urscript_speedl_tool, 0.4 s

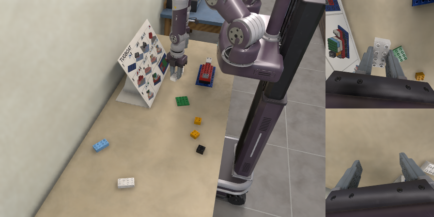R 133 875 1456, 1 100 0, 46 0 -89, 85. L 84 846 1092, 1 100 -1, 84 -1 -55, 30. Base. Camera 954, 1 71 71, 100 -2 0

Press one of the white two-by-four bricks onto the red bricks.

speedl(in_tool([0.000, 0.000, 0.000, 0.00, 0.00, 0.00]), a=5) # right
rq_move(23) # right
speedl(in_tool([0.233, 0.037, -0.013, 0.01, -0.02, -0.37]), a=5) # left
rq_move(202) # left
set_base([0.000, 0.000, 0.000])
